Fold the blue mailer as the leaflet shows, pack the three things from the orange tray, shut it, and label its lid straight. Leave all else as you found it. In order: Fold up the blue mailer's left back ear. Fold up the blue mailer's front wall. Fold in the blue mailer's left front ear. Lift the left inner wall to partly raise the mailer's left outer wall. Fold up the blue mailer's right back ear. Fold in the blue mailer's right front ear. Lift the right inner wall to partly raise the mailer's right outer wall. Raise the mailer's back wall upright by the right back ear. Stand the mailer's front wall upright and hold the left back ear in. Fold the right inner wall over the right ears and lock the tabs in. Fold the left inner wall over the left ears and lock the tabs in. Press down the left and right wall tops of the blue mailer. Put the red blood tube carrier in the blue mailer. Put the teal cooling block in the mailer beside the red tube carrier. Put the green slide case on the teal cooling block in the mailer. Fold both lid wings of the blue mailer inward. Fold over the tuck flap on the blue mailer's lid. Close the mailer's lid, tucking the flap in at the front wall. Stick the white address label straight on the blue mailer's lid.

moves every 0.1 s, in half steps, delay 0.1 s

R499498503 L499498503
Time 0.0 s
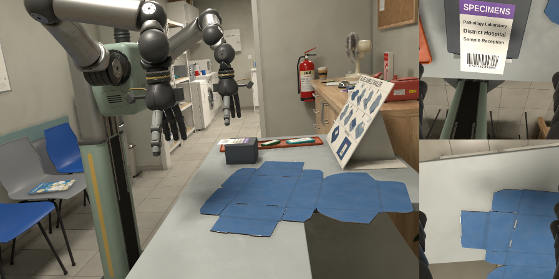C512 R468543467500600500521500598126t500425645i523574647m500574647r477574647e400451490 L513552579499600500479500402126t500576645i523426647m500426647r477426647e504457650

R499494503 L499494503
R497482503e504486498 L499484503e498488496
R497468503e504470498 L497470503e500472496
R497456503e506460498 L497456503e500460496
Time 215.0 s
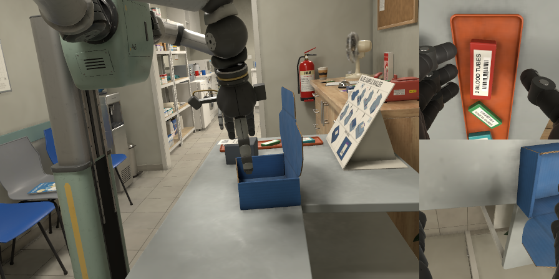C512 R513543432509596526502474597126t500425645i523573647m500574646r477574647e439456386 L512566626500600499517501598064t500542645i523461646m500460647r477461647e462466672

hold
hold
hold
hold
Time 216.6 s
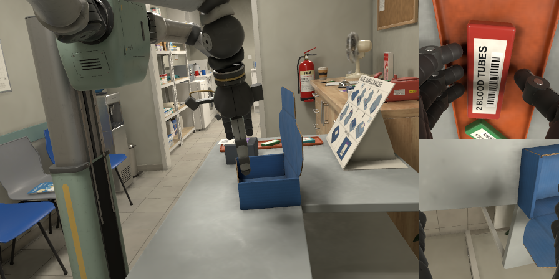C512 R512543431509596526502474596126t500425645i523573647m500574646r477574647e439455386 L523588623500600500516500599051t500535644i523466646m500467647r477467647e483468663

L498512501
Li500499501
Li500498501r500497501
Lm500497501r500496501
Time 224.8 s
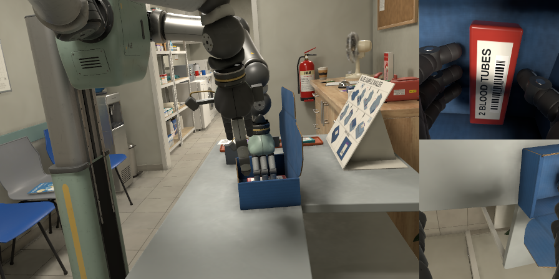C512 R513543431509596526502474596126t500425645i523573647m500574646r477574647e440455386 L531590504500600500504500600055t500538645i523465646m500465646r477463646e523476566

L493424503t500485497i500508499m500508499r500510499
L492404501t500484497i500509499m500509499r500509499
L490406507t500505501i500498500m500498500r500498500e508442514
Re504504500 L492412527499500498500i500495501m500495501e508438534
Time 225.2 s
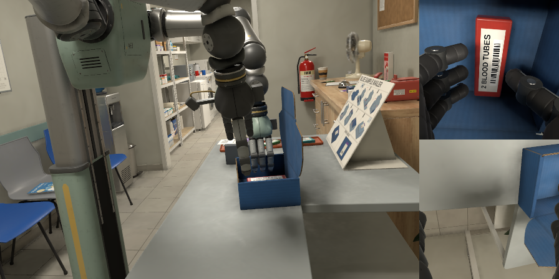C512 R513543431509596526502474596126t500425645i523573647m500574646r477574647e440455386 L530574505500600500504500600035t500524642i523472646m500472646r477472646e525469569

L495422554498498496500r500494501
L499454590499496492500
L502484618498494490500
L503496631495494489500e493488622
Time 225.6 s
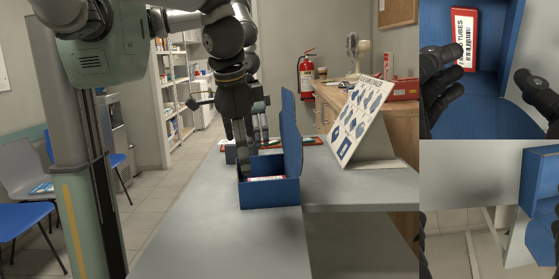C512 R513543431509596526502474596126t500425645i523573647m500574646r477574647e440455386 L529561519505600499502501600051t500535645i523466647m500467647r477466647e527457583

Re505496502 L505498630495496489500e483488624
L511500628499496492500e474494624
L519500622500494494500e466498614
L529504620498494496500e457500609
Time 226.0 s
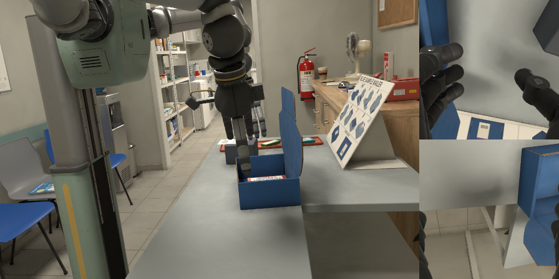C512 R513543431509596526502474596126t500425645i523573647m500574646r477574647e440455386 L532561547513599496499504600051t500535645i523466647m500466647r477466647e524455611

L537504614499496498500e453498600
L544504609501496502500
L551506605502496504500
L555506600502496506500
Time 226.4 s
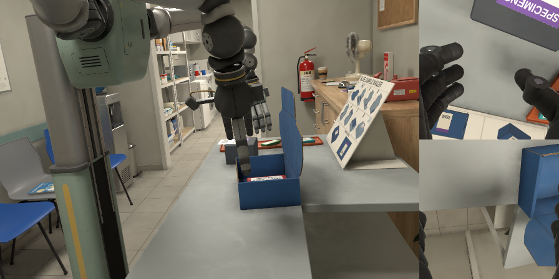C512 R513543431509596526502474596126t500425645i523573647m500574646r477574647e440455386 L543562574513599496495504600051t500536645i523466647m500466647r477466647e511455637

L561504598503496507500
L563504593503496507500e488498514
L563506588503496507500e497498503
L566504589503496507500e507502491
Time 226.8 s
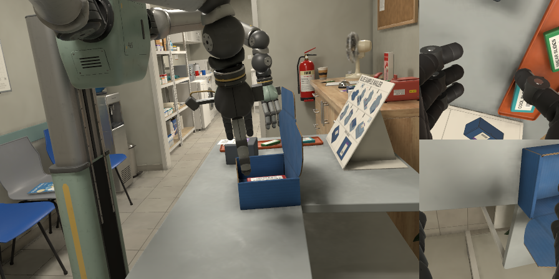C512 R513543431509596526502474596126t500425645i523573647m500574646r477574647e440455386 L555563592508600498492502600051t500536645i523466647m500466647r477466647e507455642

L565504588502496510500e515504483
L564504586501496508500e522506471
L561504583503496507500e525516468
L537502552
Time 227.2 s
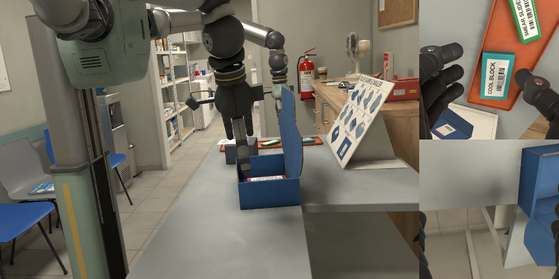C512 R513543431509596526502474596126t500425645i523573647m500574646r477574647e439455386 L570565611501600499489501599051t500536645i523466647m500466647r477466647e509456640

hold
hold
hold
L498498501
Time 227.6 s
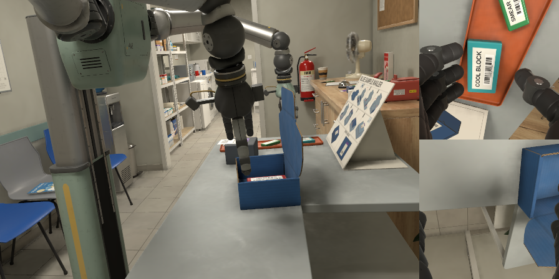C512 R513543431509596526502474596126t500425645i523573647m500574646r477574647e439455386 L573565616500600500489500599051t500536645i523466647m500466647r477466647e511458638

hold
L507506501t500503500i500496500m500496500r500497500
L520516500t500507500i500493500m500493500r500493500
L529524501t500506500r500494500
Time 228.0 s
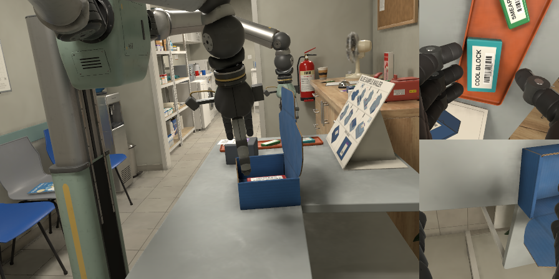C512 R513543431509596526502474596126t500425645i523573647m500574646r477574647e439455386 L574566616500600500489500599054t500537645i523465647m500465647r477465647e512458637

L531526502e525532461
L529524503e521538463
L529524503e525534457
L530526500
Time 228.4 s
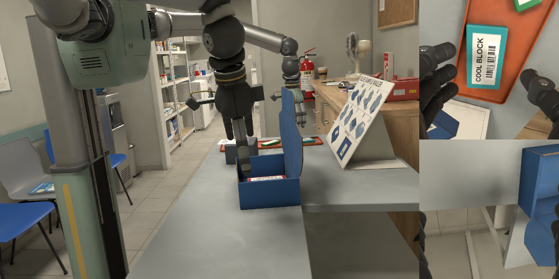C512 R513543431509596526502474596126t500425645i523573647m500574646r477574647e439455386 L582572616499600500488500599064t500541645i523460647m500460647r477460647e516464630

L530526500
L527530502
L522536501500498500500
L513542501
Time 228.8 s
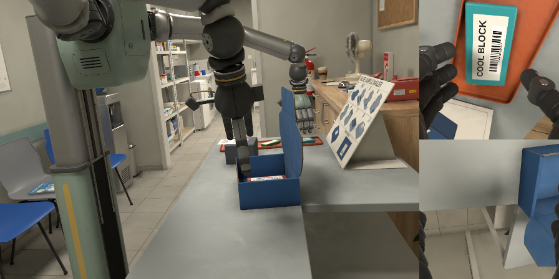C512 R513543431509596526502474596126t500425645i523573647m500574646r477574647e439455386 L589579616499600500488500599064t500541645i523460647m500460647r477460647e521471619

L504546500
L498540505501500497500
L494524511
L493510518
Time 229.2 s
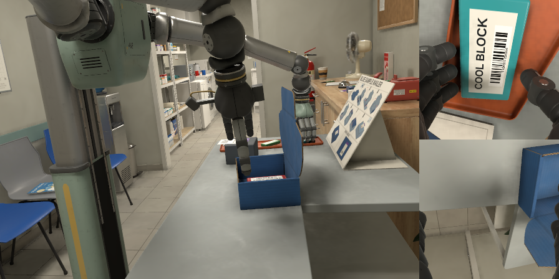C512 R513543431509596526502474596126t500425645i523573647m500574646r477574647e439455386 L590587617499600500488500599064t500542645i523459646m500460647r477460647e522481609

L491506521
L497498514
L498492501
L497492493
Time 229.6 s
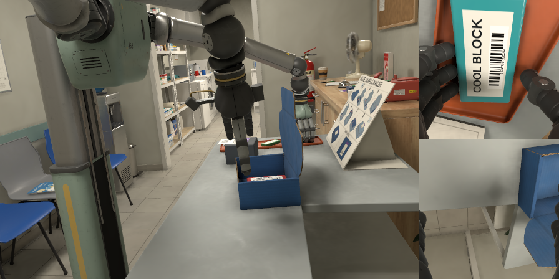C512 R513543431509596526502474596126t500425645i523573647m500574646r477574647e439455386 L590589620500600500488500599064t500541645i523459647m500460647r477460647e522482610

hold
L495496498
hold
hold
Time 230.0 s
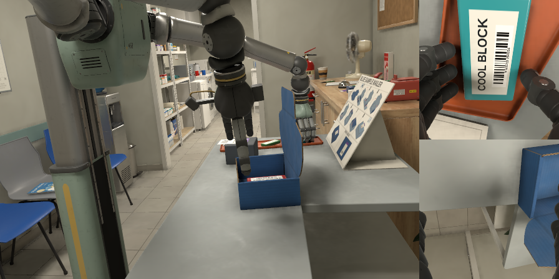C512 R513543431509596526502474596126t500425645i523573647m500574646r477574647e439455386 L590588619500600500488499599064t500541645i523459647m500460647r477460647e522482610

hold
L494498500
L491498499
hold
hold
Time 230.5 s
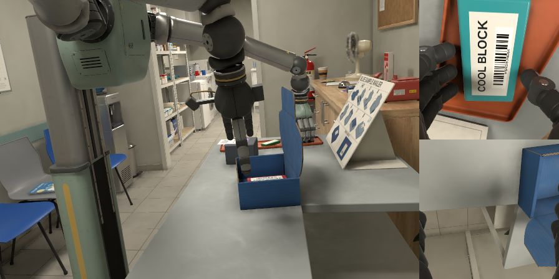C512 R513543431509596526502474596126t500425645i523573647m500574646r477574647e439455386 L590588619500600501488499599064t500541645i523459647m500460647r477460647e522481611

hold
L481500501500494500500
L470500502500488500500
L476504504500490500500
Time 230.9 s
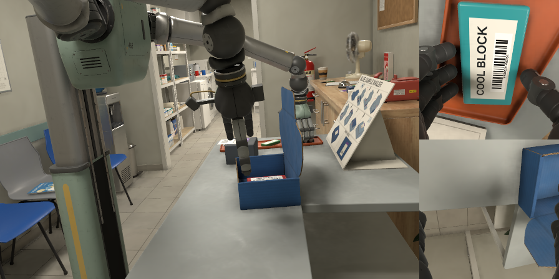C512 R513543431509596526502474596126t500425645i523573647m500574646r477574647e439455386 L588588619500600501484499599064t500541645i523460647m500460647r477460647e521480613

L487508501
L495508498500498500500
hold
Li500498500
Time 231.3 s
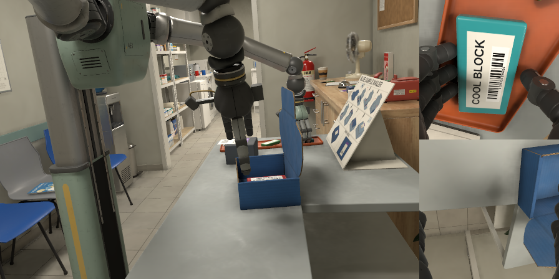C512 R513543431509596526502474596126t500425645i523573647m500574646r477574647e439455386 L586589619500600500481499598064t500541645i523461647m500460647r477460647e520480617

Li500497500
Lt500498500i500501500m500502500r500502500
Lt500495500i500505500m500505500r500505500
L498502501500500500500
L496502502t500495500i500505500m500505500r500505500
Lt500495500i500505500m500505500r500505500
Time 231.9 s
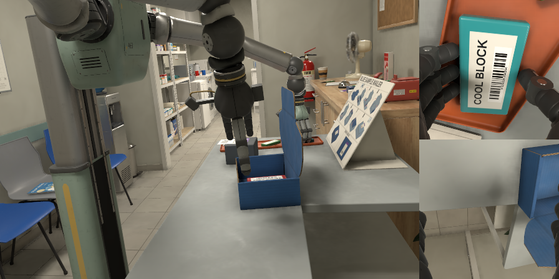C512 R513543431509596526502474596126t500425645i523573647m500574646r477574647e439455386 L586589618500600500481500598057t500538645i523464646m500463647r477463647e520480617

Lt500501500i500500501m500505500r500505500
Lt500499500m500501500r500501500
Lt500494500i500503500m500502500r500502500
Lt500488498i500506499m500503499r500503499
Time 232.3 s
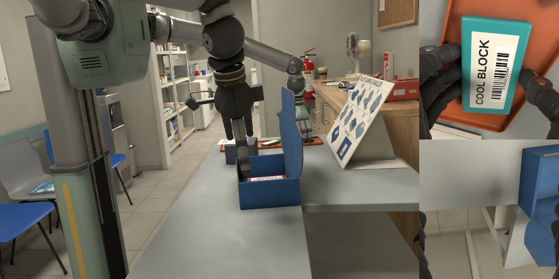C512 R513543431509596526502474596126t500425645i523573647m500574646r477574647e439455386 L586589619500600500481500598055t500538645i523465647m500465647r477465647e520480617

Lt500485497i500508498m500506499r500506499
Li500508499r500507499
L497500503i500508499m500508499r500508499
L497486503
L496466502
L496436502i500508499
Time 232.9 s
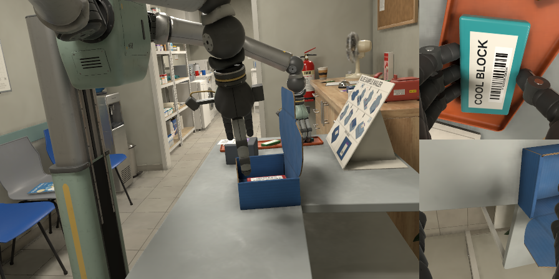C512 R513543431509596526502474596126t500425645i523573647m500574646r477574647e439455386 L586588619500600500481500598053t500536645i523466646m500465646r477465646e520479618

L496414500
L490406496
L483406485e487436536
Re507496501 L461422464499502498500
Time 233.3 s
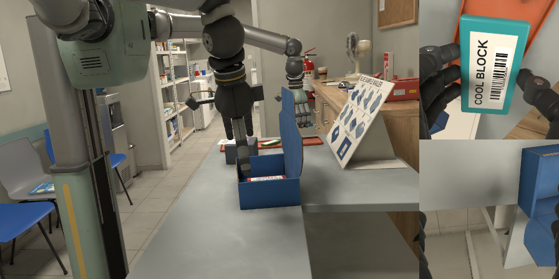C512 R513543431509596526502474596126t500425645i523573647m500574646r477574647e439455386 L585570618500600500481500598053t500536645i523466646m500465646r477465646e518468626

L438434441498504494500e464456554
L425454425497504493500
L413474417497504493500
L414476408497504493500
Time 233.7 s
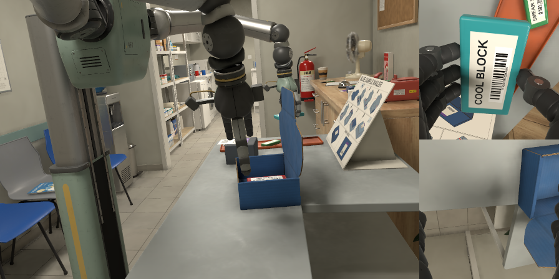C512 R513543431509596526502474596126t500425645i523573647m500574646r477574647e440454386 L571558605505600499483502599053t500536645i523466646m500465646r477465646e510458639

L414478408495506493500
L413480411496506495500e495490504
L413478411498504494500
L416480409497504493500
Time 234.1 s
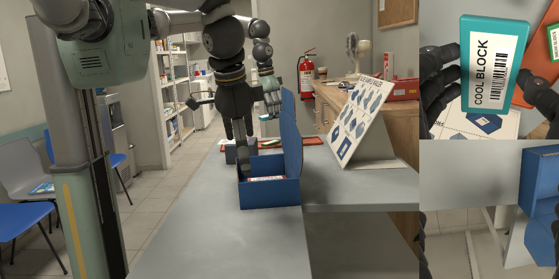C512 R513543431509596526502474596126t500425645i523573647m500574646r477574647e440455386 L553553585510599497487504599053t500536645i523466646m500465646r477465646e506456644

L422482407496506495500
L428486407497506497500
L435490402498506496500e547492430
L445496400499504498500e551488415
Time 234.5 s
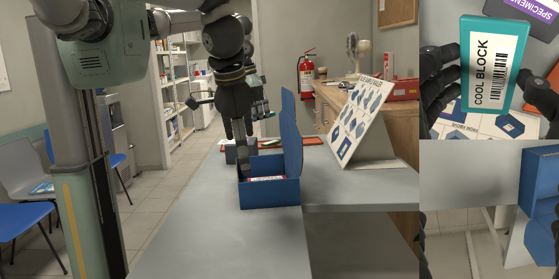C512 R513543431509596526502474596126t500425645i523573647m500574646r477574647e440455386 L535550562515599495492507599053t500536645i523466646m500465646r477465646e514455633

L455498398498504501500e550474397
L466502399499506503500e543476391
L473506401502506504500
L481510404502506504500
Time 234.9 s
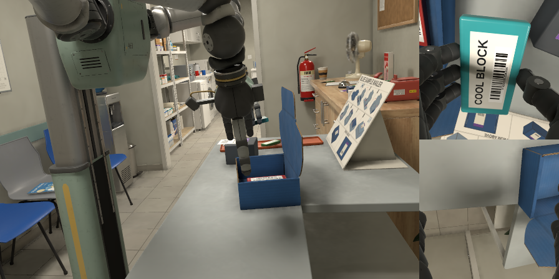C512 R513543431509596526502474596126t500425645i523573647m500574646r477574647e440455386 L527550542514599495495506600053t500536645i523466646m500465646r477465646e522451616

L489514403500506504500
L498518408500504506500
L504520407503504507500e508516395
L505520409503504507500e501516400
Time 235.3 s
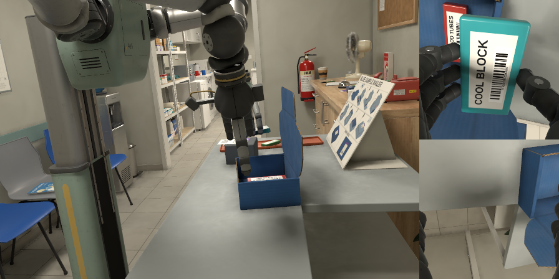C512 R513543431509596526502474596126t500425645i523573647m500574646r477574647e440455386 L526554520509600496498504600053t500536645i523466646m500465646r477465646e527454593

L507520408502506506500e494518403
Re504504500 L508522410502506506500e487520401
L509518409503504507500
L509520409501504508500
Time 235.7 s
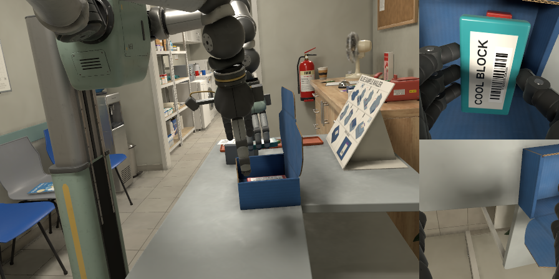C512 R513542431509596526502474596126t500425645i523573647m500574646r477574647e439456386 L528559499504600499502501600053t500536645i523466646m500465646r477465646e525458571

L505522420500504506500
L502510449
L501500487
L500496504499500498500
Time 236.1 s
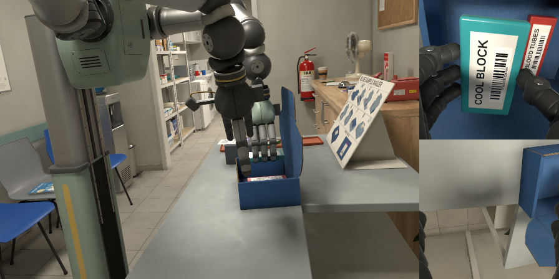C512 R513543431509596526502474596126t500425645i523573647m500574646r477574647e440455386 L529563485499600500504500600053t500536645i523466646m500465646r477465646e520462553

hold
L500504504
L508532503
L515562505499502498500
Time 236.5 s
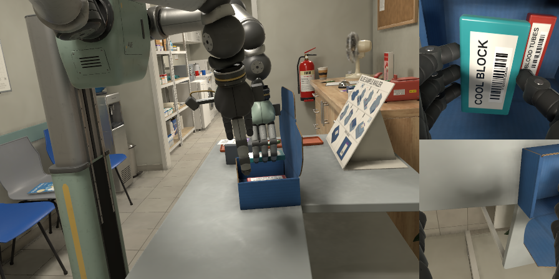C512 R513543431509596526502474596126t500425645i523573647m500574646r477574647e440455386 L530566485500600500504500600053t500536645i523466646m500465646r477465646e520464552

L511576506
L504576505
L499568503
L499560503
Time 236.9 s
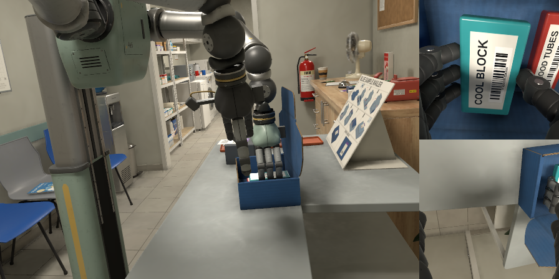C512 R513543431509596526502474596126t500425645i523573647m500574646r477574647e440455386 L532581486500600500505500600053t500536645i523466646m500465646r477465646e518472550

L499544503e488526481
L497528503
L499510503
L499500503
